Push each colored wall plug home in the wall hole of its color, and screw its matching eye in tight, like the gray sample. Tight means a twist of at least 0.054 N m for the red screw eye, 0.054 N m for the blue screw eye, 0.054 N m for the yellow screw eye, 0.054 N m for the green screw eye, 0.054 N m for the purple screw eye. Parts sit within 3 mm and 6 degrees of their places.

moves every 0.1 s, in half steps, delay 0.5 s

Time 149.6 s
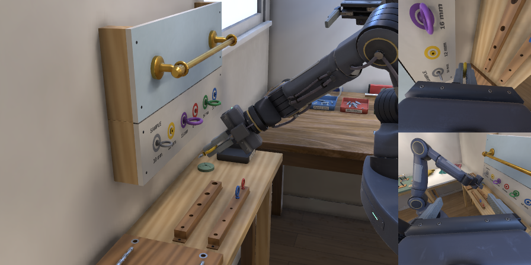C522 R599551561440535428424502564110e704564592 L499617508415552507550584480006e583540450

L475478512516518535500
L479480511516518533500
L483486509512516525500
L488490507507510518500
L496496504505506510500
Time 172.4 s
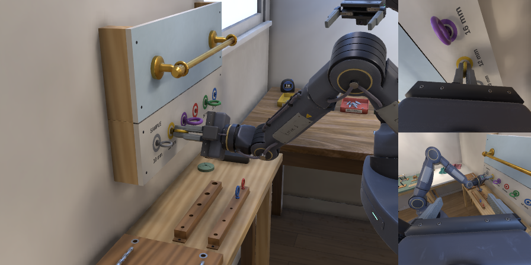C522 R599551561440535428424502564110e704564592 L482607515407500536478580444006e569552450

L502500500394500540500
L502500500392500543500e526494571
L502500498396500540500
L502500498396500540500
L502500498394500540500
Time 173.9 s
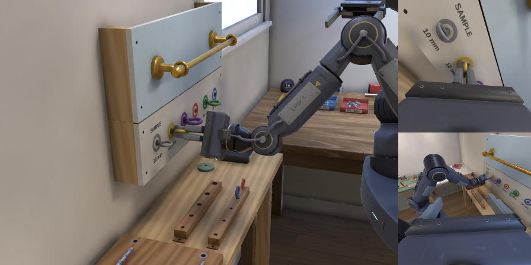C522 R599551561440535428424502564110e704564592 L481607516407500536524427564006e592554508

L502498496600500462500
L502500498610500457500
L502498500608500457500
L500498498608500457500
L500498498604500460500
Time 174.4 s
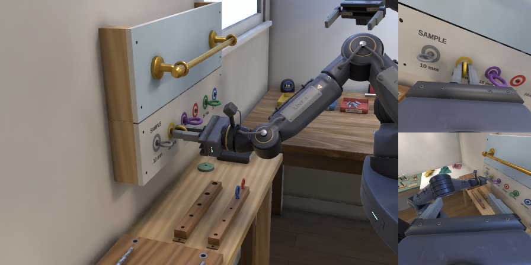C522 R599551561440535428424502564110e704564592 L481607516407500536534469589020e596564519

L502498498606502460500
L502498498606502460500
L502498498608500459500
L502498498604500460500
L502498498606502460500
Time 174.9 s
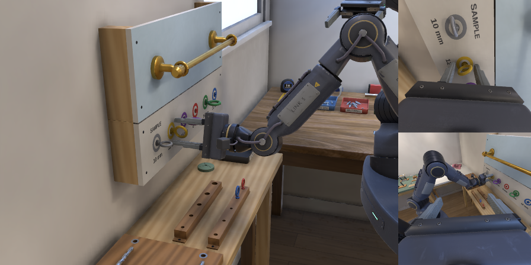C522 R599551561440535428424502564110e704564592 L481607516406500535503400508045e586547493

L502500498604502460500
L502500498608500459500
L502498498608500457500
L502498498604502460500e481514447
L502498498606502460500
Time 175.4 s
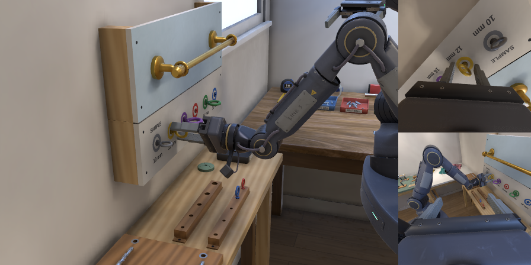C522 R599551561440535428424502564110e704564592 L481607516407500536474434430045e580545477

L502500498606500460500
L500498498606500460500
L502498500606500460500
L502498498604500462500
L502500498608500459500
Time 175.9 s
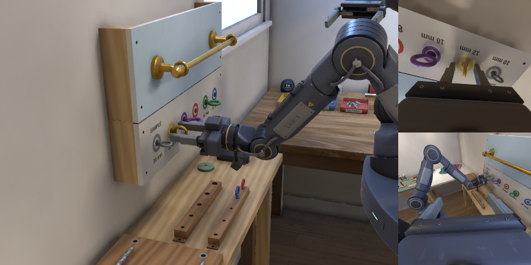C522 R599551561440535428424502564110e704564592 L481607516407500536466532412045e574547461

L502500498608500459500
L502498498608500459500
L502500500606502462500
L502500500606500462500
L502498498606500460500
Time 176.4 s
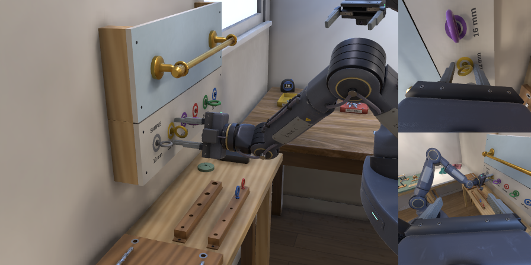C522 R599551561440535428424502564110e704564592 L481607516406500535497599490045e567556444

L502498498606500460460
L502500498606500460460
L500498500598500464460
L502498500563500478460
L502498498526500492472
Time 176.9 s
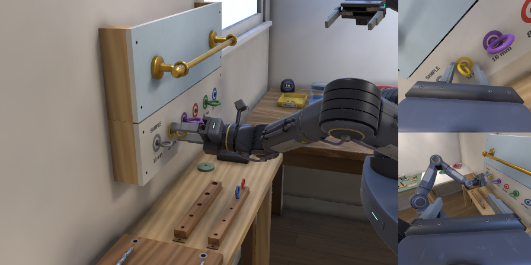C522 R599551561440535428424502564110e704564592 L481607516406500535527566570045e562567433

hold
hold
hold
hold
L502498498459500517500
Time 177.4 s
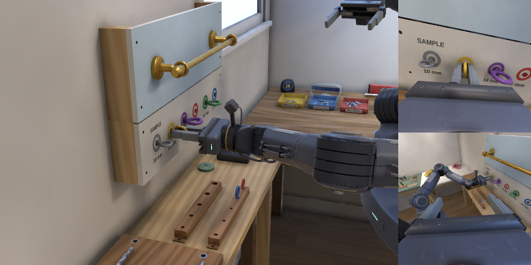C522 R599551561440535428424502564110e704564592 L481607516407500536536489593007e558587422

L502498500418500531500
L502498500400500538500
L502498500400500538500
L502498500402500538500
L502498500400500538500
L502498500402500538500
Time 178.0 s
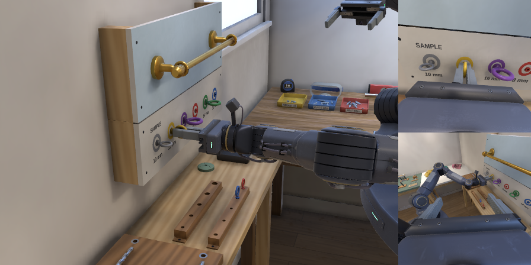C522 R599551561440535428424502564110e704564592 L481607516407500536535520592006e559580425

L502498500404502536500
L502498500424502529500
L502498500447500521500
L502498500473500512500
hold
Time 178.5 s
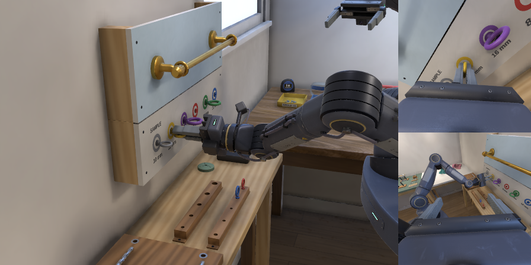C522 R599551561440535428424502564110e704564592 L481607516406500535513592536006e564562437

hold
L502498500496500502518
hold
hold
hold
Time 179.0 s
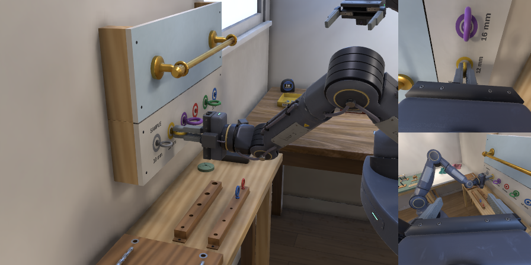C522 R599551561440535428424502564110e704564592 L481607516407500536498600496007e566557443

hold
hold
L521498491
L541500483500502496500
L551504483495508484500
L551508485492514474500
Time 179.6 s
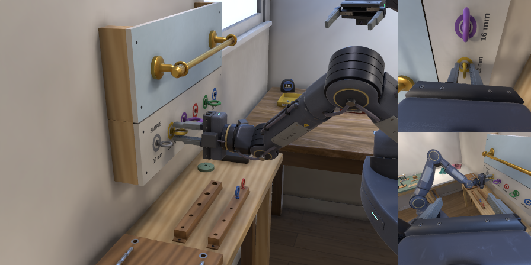C522 R599551561440535428424502564110e704564592 L481607516407500536497600494025e566557443

L551512489492516468500
L552518495492516464500
L548522499492514462500
L544524501492514462500
L542526503492512462500
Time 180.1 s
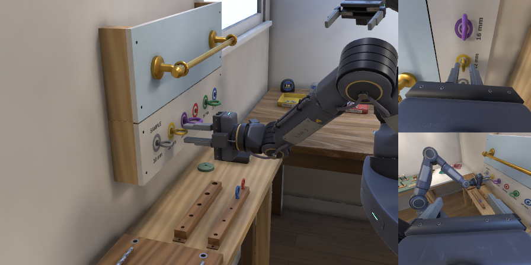C522 R599551561440535428424502564110e704564592 L489608513408507539504600492025e571553440

L541530508492510462500
L539532510492508462500
L537534512490506463500
L535536514490502463500
L533536514488500463500
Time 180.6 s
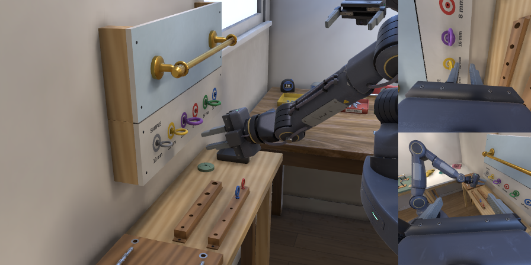C522 R599551561440535428424502564110e704564592 L502613513422539549535592482025e584542435

L529538512486498463500
L525538513484496465500e514498599
L523540511482494465500
L521542509478494465500
L519540509476494467500
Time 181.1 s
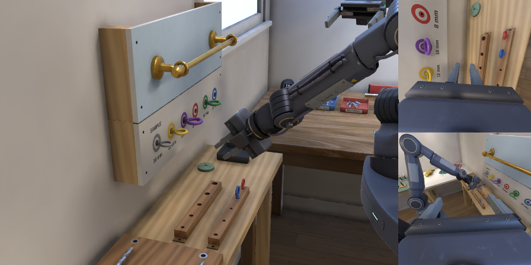C522 R599551561440535428424502564110e704564592 L512624516446569547565570472025e594533455

L516538507476494469500
L514538503476494471500
L514536501474494472500
L514536501472496472500
L512532499472496474500
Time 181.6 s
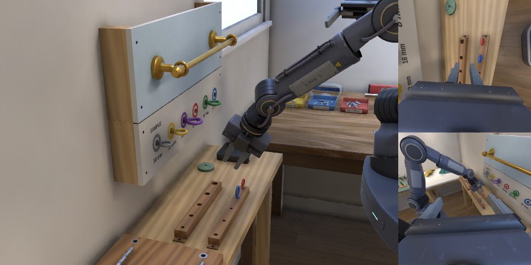C522 R599551561440535428424502564110e704564592 L518634520469590531585541465025e595535480

L508524496479498479500
L504514494485500487500
L504506496492500494500
L502502498498500498500
hold
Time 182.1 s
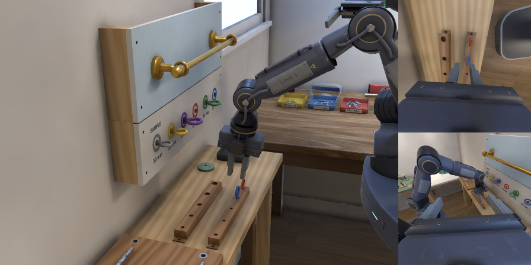C522 R599551561440535428424502564110e704564592 L521644521493600507593509464025e590546497

hold
L502516498
L502536498
L502544498
L500540498
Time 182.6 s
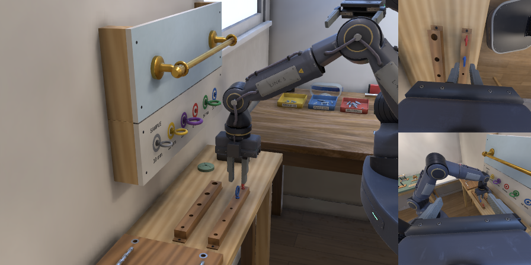C522 R599551561440535428424502564110e704564592 L522646520500600499593500464025e588550500

L502528498
L502518498
hold
hold
hold
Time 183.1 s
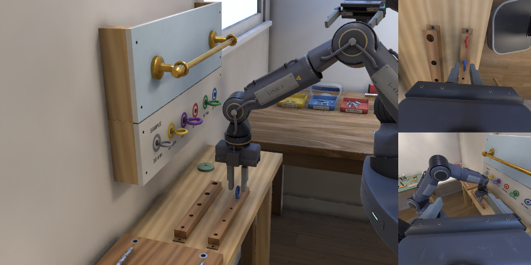C522 R599551561440535428424502564110e704564592 L522653520500600500593500464025e586553501

L502498498502500500476
hold
hold
hold
hold
hold
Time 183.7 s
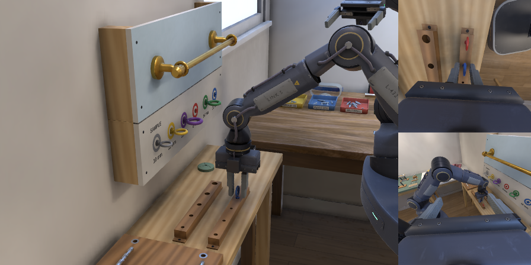C522 R599551561440535428424502564110e704564592 L522657520500600500593500464025e584555502

hold
hold
hold
hold
L500480498
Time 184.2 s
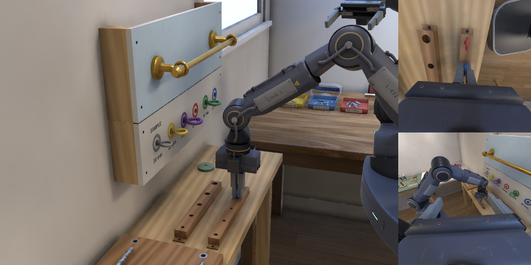C522 R599551561440535428424502564110e704564592 L522657520500600500593500464005e584555501

L500460498502500502500
L500450504510500507500
L501452512523502515500
L501454522529502520500
L500456528531502522500
L502456538531504522500
L503456544531506522500
L505456554530506524500
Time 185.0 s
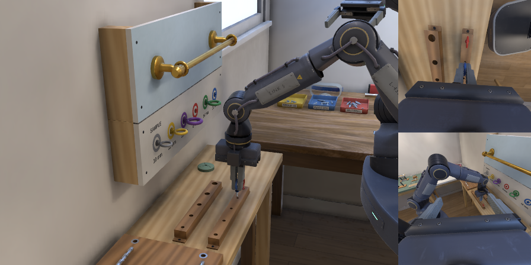C522 R599551561440535428424502564110e704564592 L521650521498600503593503464005e587551499

L506456560530506526500
L508454570528508528500
L506454574524508531500
L507454580522506533500
L507456582520504533500
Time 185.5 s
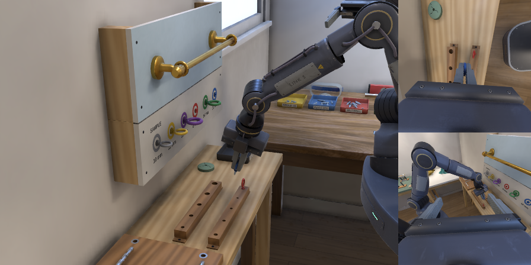C522 R599551561440535428424502564110e704564592 L522638531478592533588534466005e594538484

L507456586516502535500
L507460584514498535500
L505460582512496537500
L503462580510494537500
L498464574508490538500
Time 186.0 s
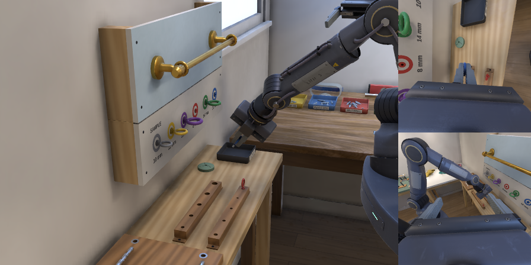C522 R599551561440535428424502564110e704564592 L523627548460575552574560471005e595535479

L496468568508486538500
L496472558506484536500
L493474553506482536500
L491476543506482534500
L488480535508480532500
